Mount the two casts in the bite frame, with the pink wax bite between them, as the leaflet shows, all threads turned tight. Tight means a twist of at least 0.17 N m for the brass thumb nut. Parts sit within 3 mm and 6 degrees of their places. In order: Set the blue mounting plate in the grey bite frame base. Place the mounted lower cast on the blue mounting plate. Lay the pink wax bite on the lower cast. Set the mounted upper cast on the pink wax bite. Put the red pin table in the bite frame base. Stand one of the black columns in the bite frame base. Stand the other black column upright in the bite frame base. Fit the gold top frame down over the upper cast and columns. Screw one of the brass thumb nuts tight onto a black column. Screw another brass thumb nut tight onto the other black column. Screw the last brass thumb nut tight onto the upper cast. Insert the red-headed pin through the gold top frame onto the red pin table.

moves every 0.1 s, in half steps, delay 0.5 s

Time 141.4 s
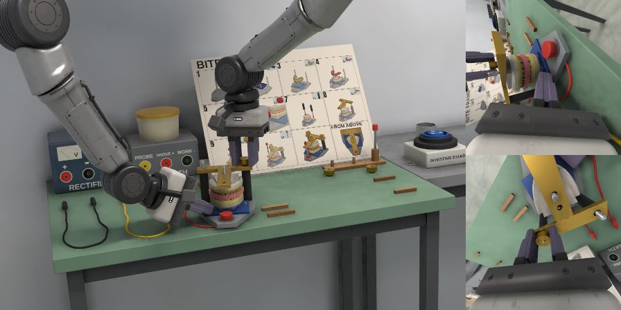C516 R500601597501600499411501545025e547503557 L481618579576548544459588475000e416520546

hold
R501500502500500500510
R501500502500500500509
R501500502 L501506502
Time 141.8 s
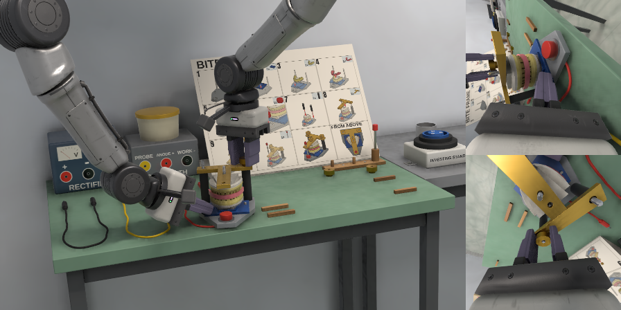C516 R500601597501600500416501554024e545502555 L481618579576548544459588475000e416520546

hold
hold
hold
hold
L501508502
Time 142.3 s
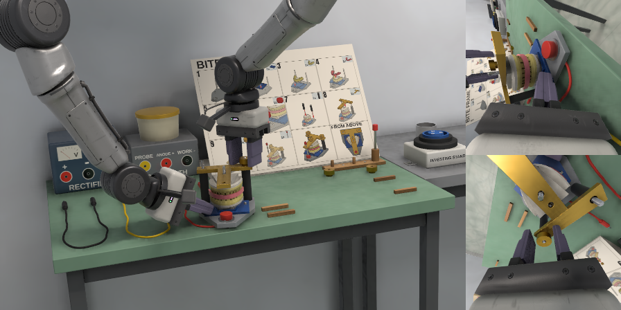C516 R500601597501600500416500554034e545502555 L481618579576548545459588475000e416520546

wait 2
R501478502e510492494
R505456504500500500506
R520452518500498500500 L501506502
R538464536
R558494556500496500500
R571524567500494500500
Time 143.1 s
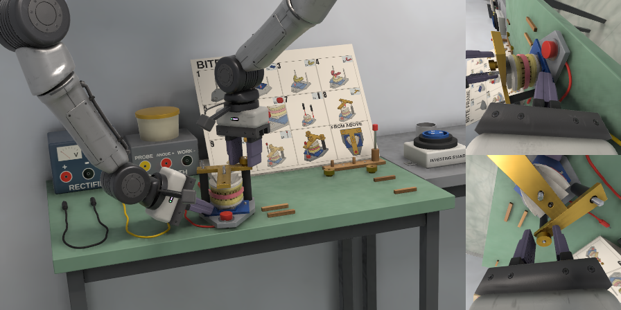C516 R500600597501600500416500554033e546501555 L481618579576548545459588475000e416520546

R576540576500494500500 L502508503
R576542576498494501500e560540564
R576542576500494500500e561538566
R578542574500494500500e557532566
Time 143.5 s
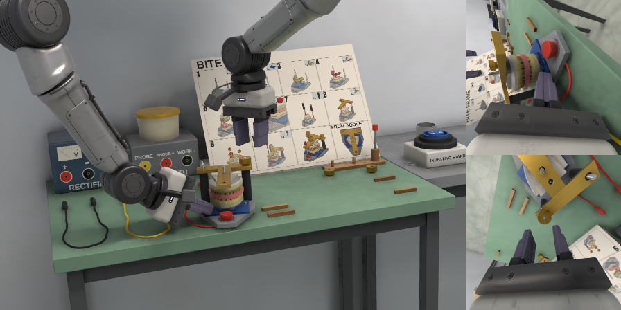C516 R507593603501600500415500552033e552500554 L481618579576548545459588475000e416520546

R577542573500494500500 L501506502
R578542574500494500500
R573540570500494500500
R564536564
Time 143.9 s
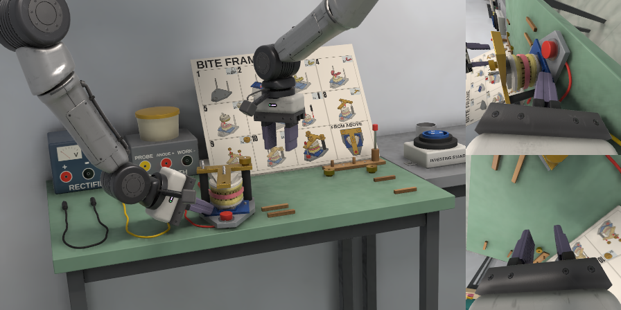C516 R523602620500600500412500548039e565508567 L481618579576548545459588475000e416520546

R548528548500498500500
R531522528500498500500
R514516512
R505512504 L501508502
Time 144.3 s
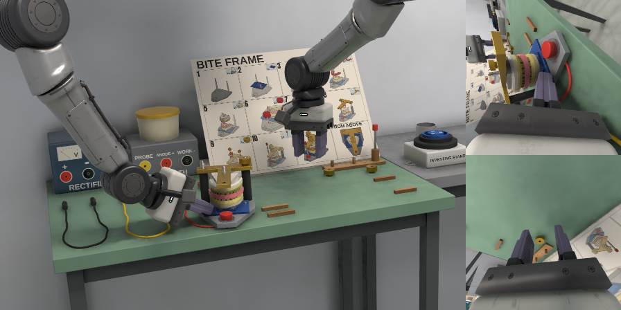C516 R539611635500600500410500544039e574514582 L481618579576548544459588475000e416520546

hold
R500504500
hold
hold
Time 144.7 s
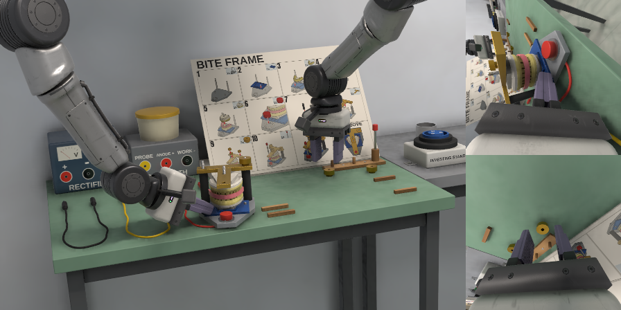C516 R546616642500600500410500543039e577516589 L481618579576548544459588475000e416520546

L502506503
hold
hold
hold
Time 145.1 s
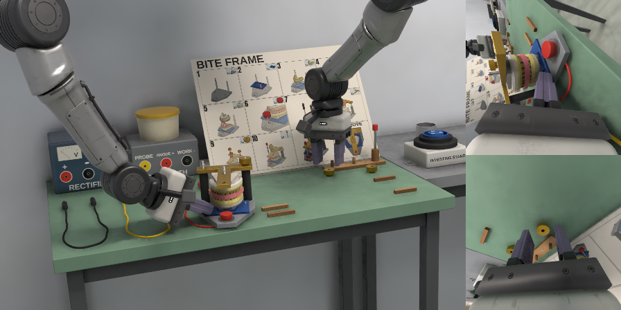C516 R546617642500600500410500543039e577516590 L481618579576548544459588475000e416520546

hold
hold
R503498501
L501508502
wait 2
R501516502
R501530502501500502500 L502506503
R501532502
R503524501
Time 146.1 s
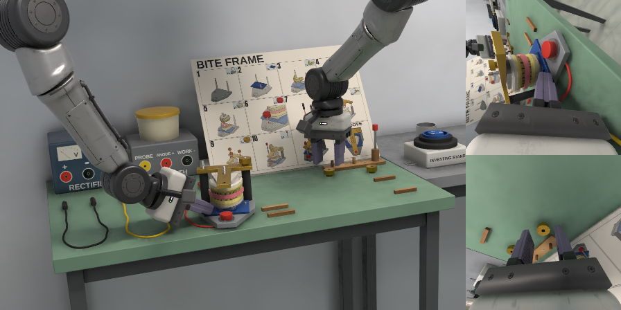C516 R546617642500600500410500543039e577516589 L481618579576548544459588475000e416520546

R503514501
hold
hold
R501498502502500499476
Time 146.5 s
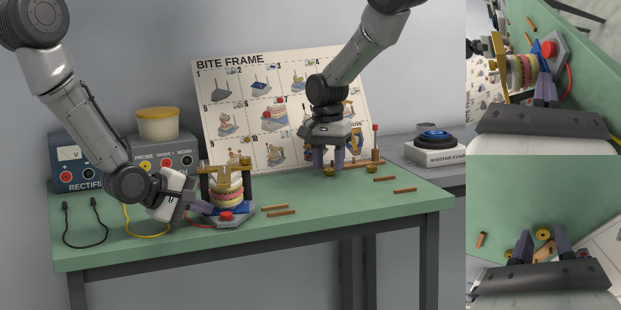C516 R546622642499600500410499543039e575518592 L481618579576548544459588475000e416520546

hold
R501500502500500500500
hold
hold
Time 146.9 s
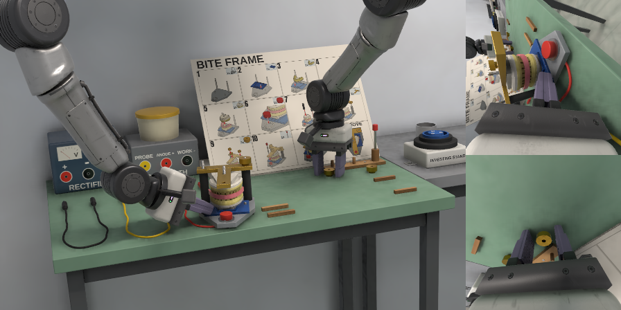C516 R546623642499600500410499543039e574518592 L481618579576548544459588475000e416520546

L501508502
hold
hold
R492488495500488500490
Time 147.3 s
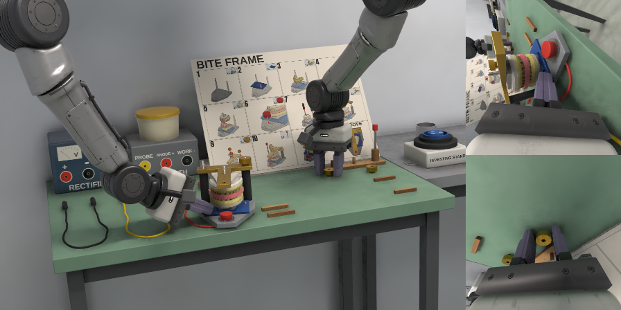C516 R546623642499600500410499543023e574518592 L481618579576548544459588475000e416520546

R483476487500470500500 L501506502
R467470476500444500500e533486504
R450468467500422500500e536488513
R442468462499412498500e531492521
R441470461499408498500e527496526
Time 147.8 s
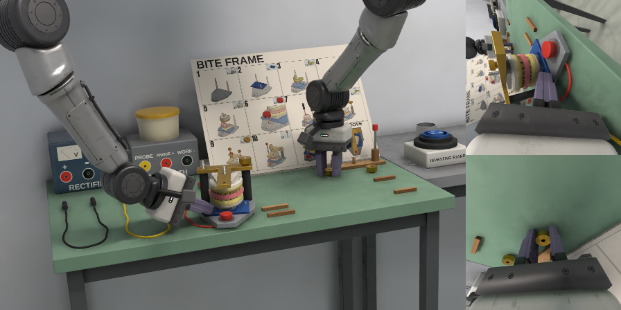C516 R546623642499600500409499542023e575518592 L481618579576548544459588475000e416520546

R442470462500408500500e521498531
R444468461500408500500e516500535 L501508502
R444468461500408500500e509504539
R441470461499408498500
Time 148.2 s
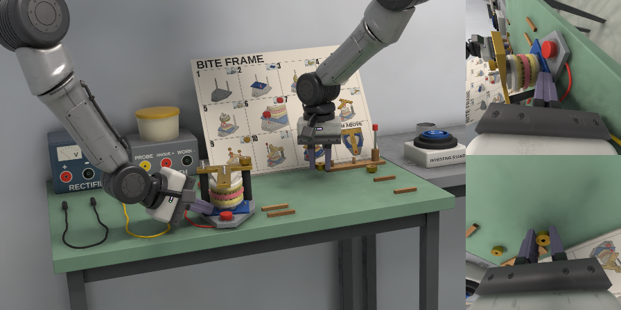C516 R538617636500600500400500498023e581516594 L481618579576548544459588475000e416520546

R441470461499410498500
R442468462499408498500 L501506502
R444468461497408499500
R441468464497408499500
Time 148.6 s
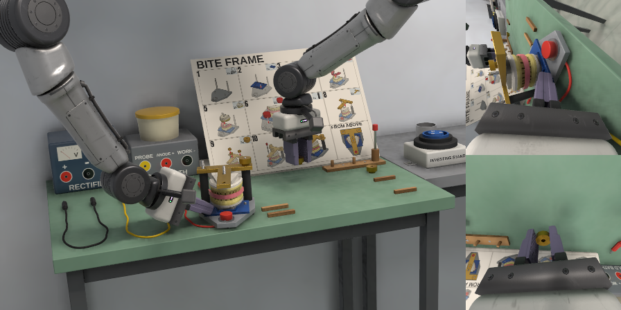C516 R525610628500600501424501435023e585515601 L481618579576548544459588475000e416520546

R441470461498408501500
R441468461498408501500
R441468461499408498500
R439468462499408498500 L501508502
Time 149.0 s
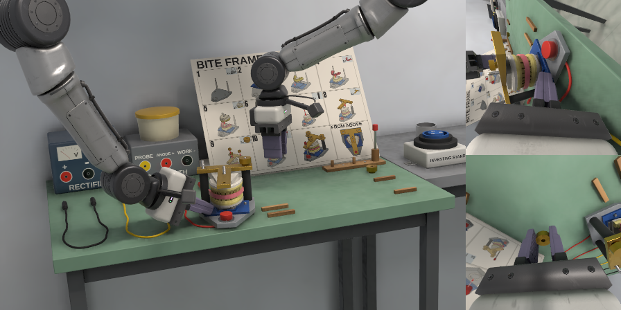C516 R513603619501600501482501402023e583519609 L481618579576548544459588475000e416520546

R441470461497408499500
R444470461497408499500
R445474463497408499500
R447480467497412499500 L501506502
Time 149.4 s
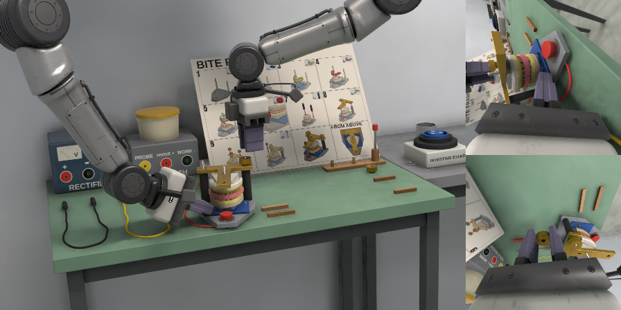C516 R500597611501600500548500413023e575523618 L481618579576548544459588475000e416520546

R458500474497430499500
R469518479499450498500
R483530487500474500500
R492530495
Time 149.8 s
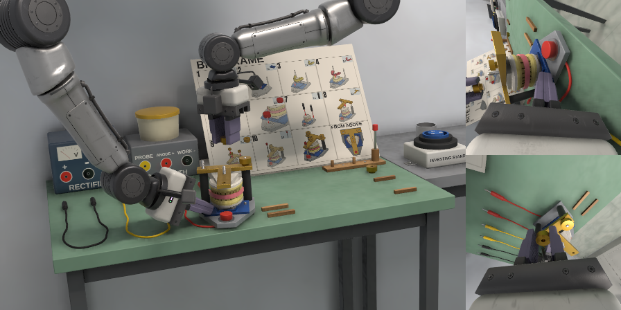C516 R487590602502600500593499463023e562527626 L481618579576548544459588475000e416520546

R500524500 L501508502
R500514500
R500508500
R501504502
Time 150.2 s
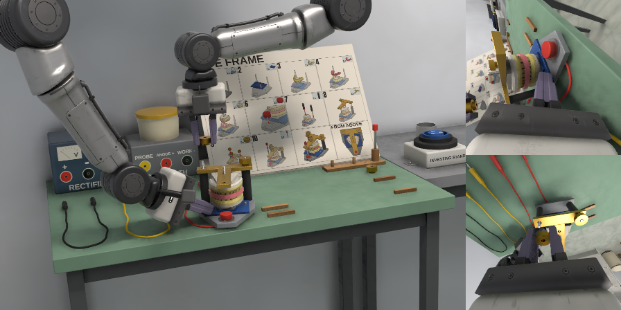C516 R479591597502600500600498509023e551529630 L481618579576548544459588475000e416520546

hold
L501506502
hold
hold
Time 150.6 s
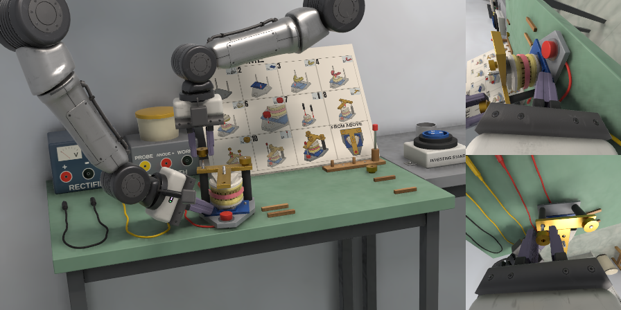C516 R478596596502600500600498510023e550529629 L481618579576548544459588475000e416520546

R501502502
R501504502499500498500
R499504503 L501508502
R499504503
R501504502
R502506499
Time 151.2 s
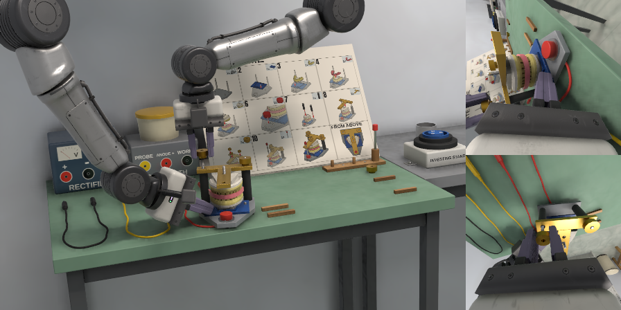C516 R478596597502600500600498510023e550529629 L481618579576548544459588475000e416520546

R502508499
R500510500 L501506502
R501512502
R501512502
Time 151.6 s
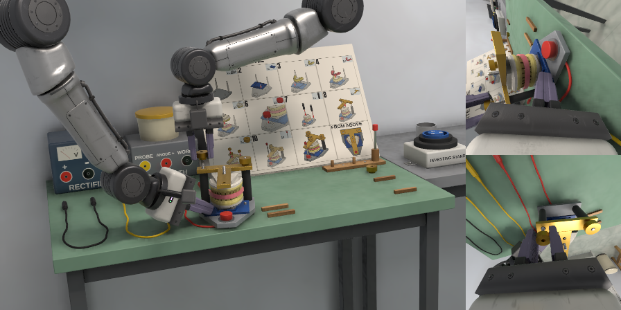C516 R478597597503600500600497510023e549529629 L481618579576548544459588475000e416520546

R503510501
R501510502
R503506501 L501508502
hold
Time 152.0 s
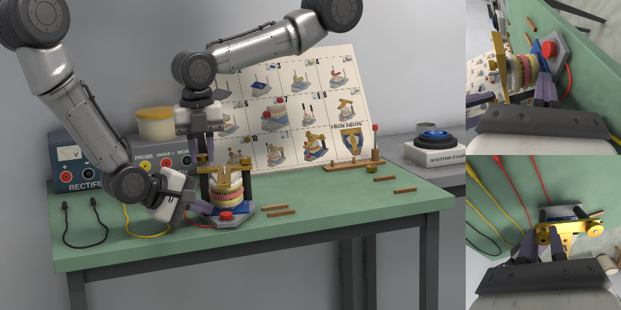C516 R478599597503600500600497510023e549529629 L481618579576548544459588475000e416520546

hold
R501502502502546499500
R501502502502592499500
R503502501503612501500 L501506502
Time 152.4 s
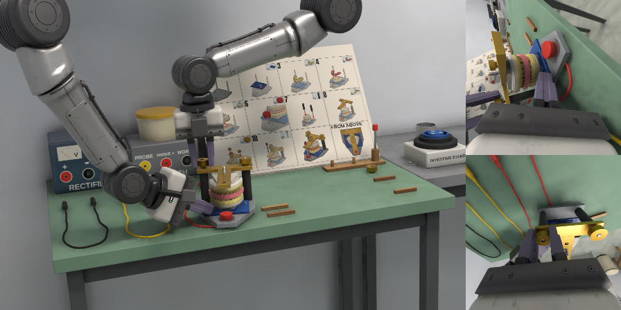C516 R478601597502600500600498510023e548529629 L481618579576548544459588475000e416520546

R503502501504614500500
R503502501503616498500
R501502502502616499500
R503502501502614499500e502488426 L501508502
R503502501503614498500
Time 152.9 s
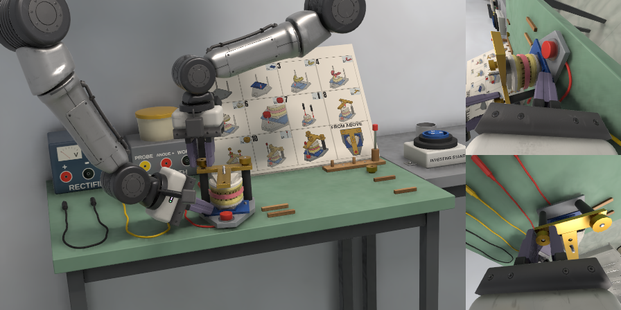C516 R478601597502600499595498468023e552529619 L481618579576548545459588475000e416520546

R503502501503614498500
R502502499502614499500
R502502499502614499500
R502502499503614498500 L501506502
